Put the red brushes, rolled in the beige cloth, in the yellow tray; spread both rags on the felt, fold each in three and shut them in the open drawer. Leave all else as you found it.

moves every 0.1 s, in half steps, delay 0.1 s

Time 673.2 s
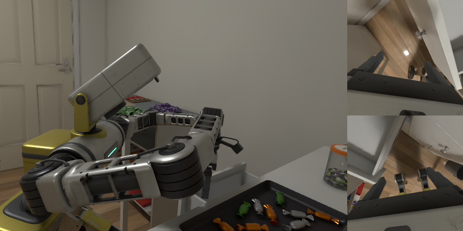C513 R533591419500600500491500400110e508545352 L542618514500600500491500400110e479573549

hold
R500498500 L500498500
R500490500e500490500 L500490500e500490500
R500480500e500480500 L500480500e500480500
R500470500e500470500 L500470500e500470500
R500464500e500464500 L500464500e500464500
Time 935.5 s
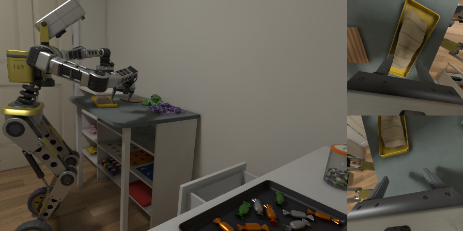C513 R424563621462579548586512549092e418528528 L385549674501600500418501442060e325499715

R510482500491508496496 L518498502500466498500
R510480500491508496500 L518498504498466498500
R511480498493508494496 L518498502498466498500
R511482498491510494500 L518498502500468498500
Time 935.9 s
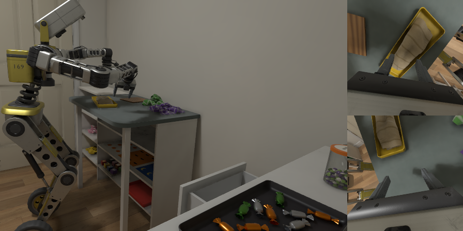C513 R426559621469584544590512542080e419523529 L390548675503600500438502421057e328498714

R511482498491510496497 L518496502500468498500
R508482500491508496500 L518498502500466498500
R510480500493508496496 L518498502500466498497
R511482498493508496500 L518498502500466498500
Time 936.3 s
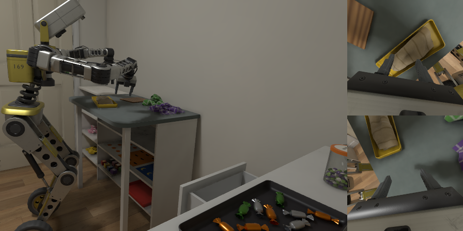C513 R428555621475588540593511535073e420519530 L394548675504600501460503409057e331498714

R511480498491508496496 L518496502499466496500
R508482500491508496500 L518498502499466496500
R510480500491508496496 L518498502500466498500
R511482498491510496500 L518498502500466498500
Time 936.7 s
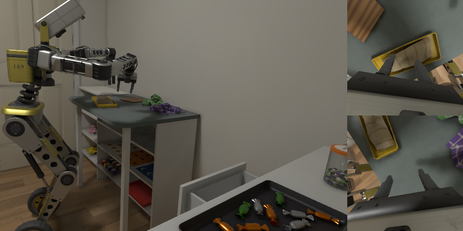C513 R430551620479591536595510529065e421515532 L397547676506600502484503401054e333498713

R511482498491510494496 L518496504500466498500e511488494
R508482500493508494500 L518498502498468498500
R510480500493508496496 L518496502498468498497
R511480498491508496500 L518498502500466498497
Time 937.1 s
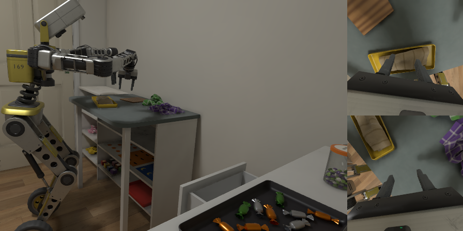C513 R433547620485594532597508522057e422511535 L401547676506600503509503400052e336496712

R511480498491508496497 L518498504500466498500
R509482498491508496500 L518498502500466498500
R510482500491510496496 L518496502500466498500
R511480498491510496500 L518496502500466498500
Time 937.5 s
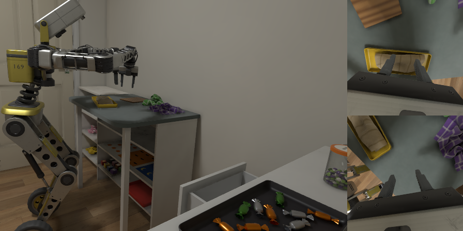C513 R435542620490596526599506515050e422507537 L405546677506600505534503406051e339496711

R509482498493508496500 L516498503498470498500
R504490499 L510500502498482498500
R502496500 L504500501
hold
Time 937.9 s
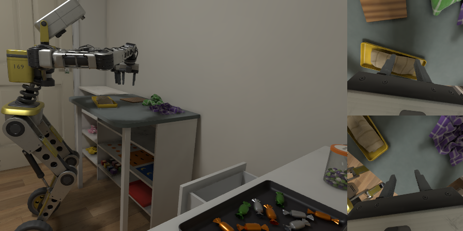C513 R436540620493597522599505510050e422504540 L408546677507600505550501413051e341495710

L500500500502500500500
hold
L500500500500500500500
hold
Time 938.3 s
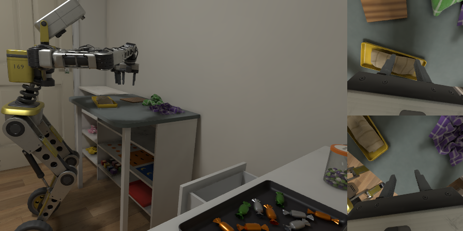C513 R436539620493597522599505510050e422504540 L408546677507600506550502413051e342495710

B506500500
B514500500
B516500500
hold
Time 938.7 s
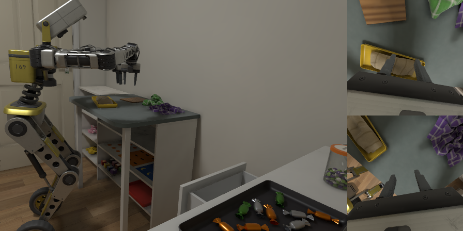C513 R440539621493597522599505510050e424504541 L411546678507600506550502413051e344495710

B503500500
R496496499500500498500
B502500500
R502502500 B503500500
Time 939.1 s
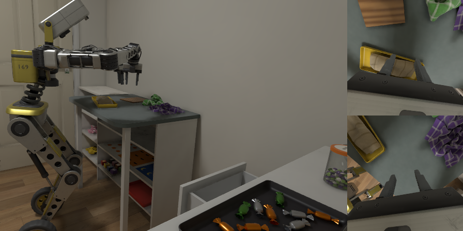C513 R441539621493597522599505510050e427504542 L413546679507600506550502413051e347495711

B504500500
B505500500
B506500500
B507500500
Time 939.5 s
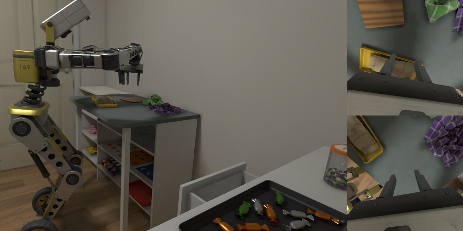C513 R443539622493597522599504510050e428504542 L414546679507600506550502413051e348495712

B508500500
B508500500
B509500500
B509500500
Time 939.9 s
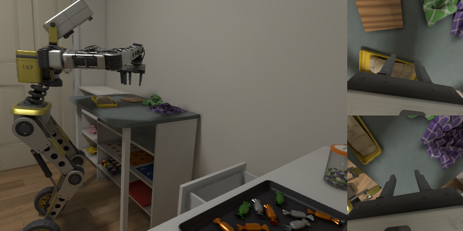C513 R446539623493597522599504510050e431504543 L418546680507600506550502413051e351495713

B510500500
B510500500
B511500500
B511500500
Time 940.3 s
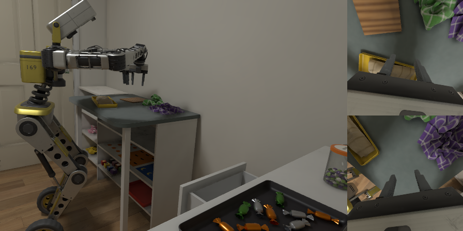C513 R450539624493597522599504510050e435504544 L421546682507600506550502413051e355495714

B511500500
B511500500
B511500500
B511500500
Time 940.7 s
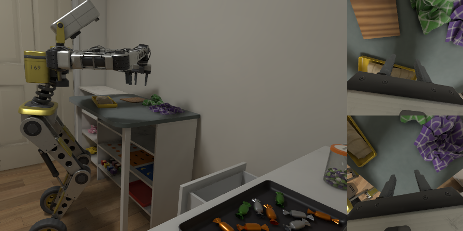C513 R454539625493597522599504510050e439504546 L426546683507600506550502413051e360495716

B510500500
B510500500
B510500500
B510500500
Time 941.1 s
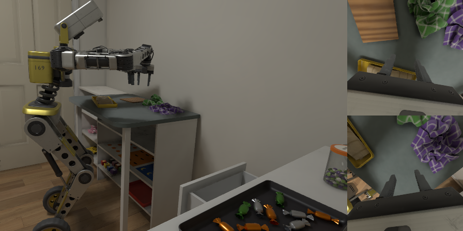C513 R459539627493597522599504510050e444504547 L430546685507600506550502413051e364495717

B509500500
B508500500
B508500500
B508500500
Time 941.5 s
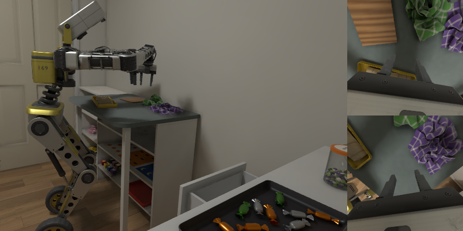C513 R463539628493597522599504510050e447504548 L434546686507600506550502413051e368495718

B507500500
B505500500
B504500500
B504500500
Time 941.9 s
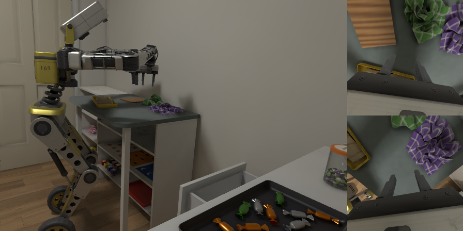C513 R465539629493597522599504510050e450504549 L437546687507600506550502413051e370495719

B503500500
B502500500
hold
hold
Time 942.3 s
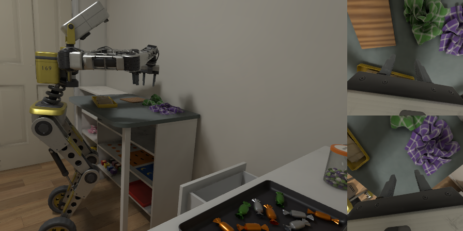C513 R466539629493597522599504510050e451504550 L438546687507600506550502413051e372495719

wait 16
R511510494497498497497 L511504486500514502497
R524520491491496496500 L522510474500528502500
R531524488489496495500 L530512468499532504500
R529524490489496494500 L529512470499532504500
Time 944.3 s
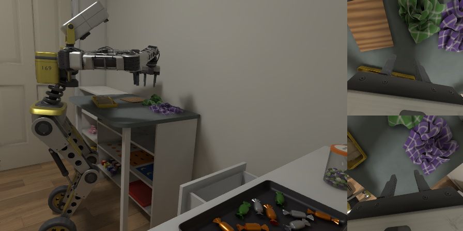C513 R469541628495598519599503511047e451504551 L440547684506600505541502409048e374496718

R529524490489496494500 L527510469500534502500
R529524488489496494496 L527512469500534502496
R529522488489496495500 L527512469499532504500
R529522488489496495500 L527512469499532504500
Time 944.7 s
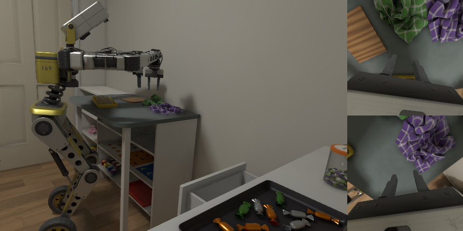C513 R475546626498599511599500514043e451504553 L446549678505600503518502402044e382497714

R529522490489496494500 L527510469500532502500
R529524490489496494500 L527512469500532502500
R528526492493490496500 L529518472500532502500e533500472
R528530492496482499497 L530526474500530502497e530506474
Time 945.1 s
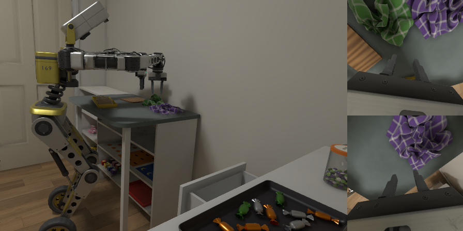C513 R481551624502600503598498517043e451505557 L452552671503600502494502400044e390498709

R526532491498478500500 L532530476500530502500
R526530493500478500500 L532530474500530500500
R526530493500480502500 L530530476500530500500
R526530493498480502500 L530530476500530502500
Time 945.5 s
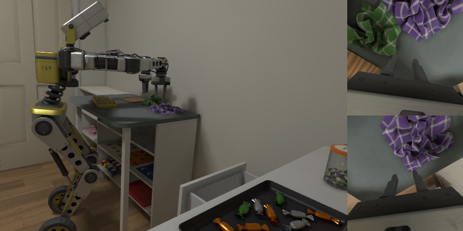C513 R487558622502600501595498531040e451508559 L459558666502600501471502404041e396500703

R526530493498478500500 L532532476500530502500
R526530493500478500500 L532532474500530502500
R524530491500478502500 L530530474500528500500
R524528493498480502500 L528526477500526500500
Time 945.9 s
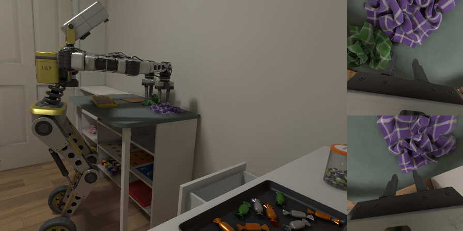C513 R493564621501600501589499546040e450510562 L465564660500600501451501413041e403504696

R515518497498488500500 L517516487500518500500
L507506495
hold
hold
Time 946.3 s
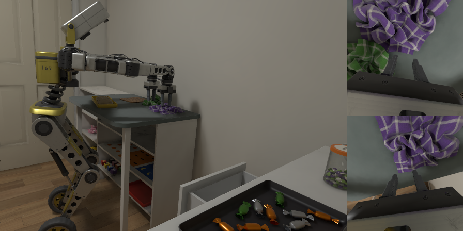C513 R496568620500600500584500554040e449512565 L469568657500600500439500420041e406507691

R504518501 L502520498498502500500
R504538501502500500500 L505540497498506500500
R504550501 L507552495500510502500
R506548499 L507548497500510500500e509518486
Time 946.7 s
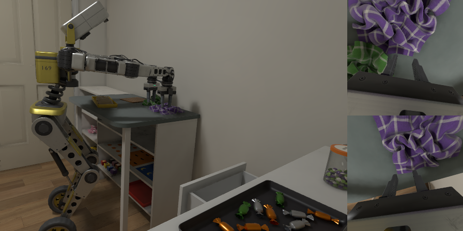C513 R496572620500600500584500554040e449514566 L470572657500600500438500422041e406509691

R504542499 L505542497
R500534500 L502532500
R500520502 L500518500
L500506500500500500500
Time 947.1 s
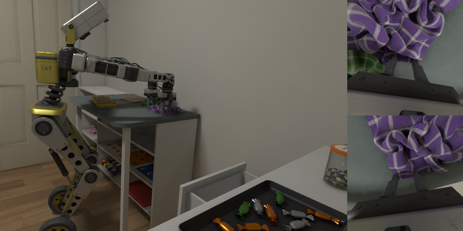C513 R497581620500600501584500554040e448518568 L471581656500600499435500424041e407513688

hold
hold
hold
R500502498 L500502500
R500504500
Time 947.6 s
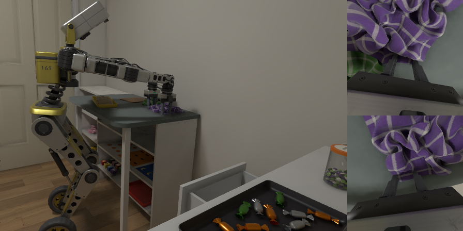C513 R497582620500600500584500554040e447519568 L471582657500600500435500424041e407514688

R500508500 L500504500
R500508500
R500508500 L500504500
hold
hold
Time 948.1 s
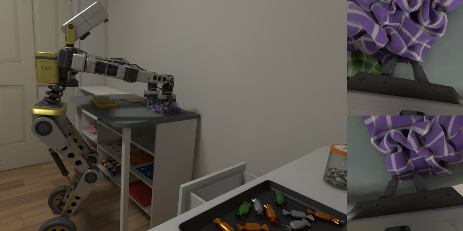C513 R497583620500600500584500554040e447519568 L471582657500600500435500424041e407514688

R500508500500500500490 L500506500500500502490
hold
R500508500500500500497 L500506500500500500497
hold
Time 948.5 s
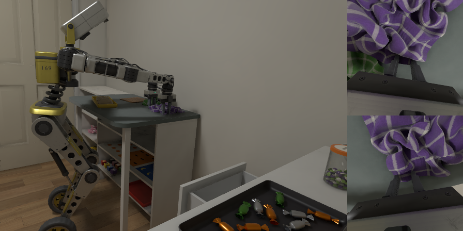C513 R497582620500600500584500554028e447519568 L471582657500600500435500424030e407514688

hold
hold
R500510500500500500490 L498506500500500502490
R500508500500500500490 L498508500
hold
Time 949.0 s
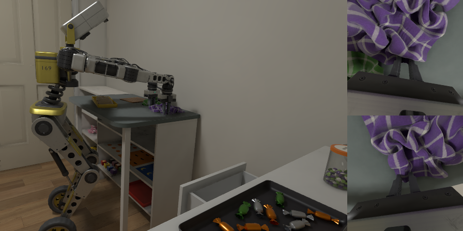C513 R497582620501600501584499554018e447519568 L471582657500600500435500424021e407514688

hold
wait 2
R500508500500500502491 L498510500500500502490
hold
R498506498
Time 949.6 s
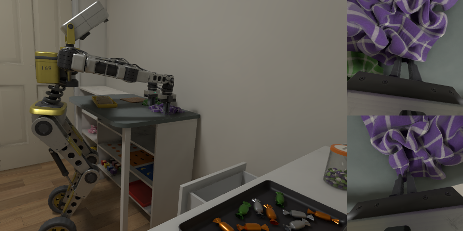C513 R497582620500600501584499554009e447519568 L471582656500600500434500424012e407514688

hold
R500508500500500500495 L500508500500500500494
R500508500500500500495 L500508500500500500494
L497512503
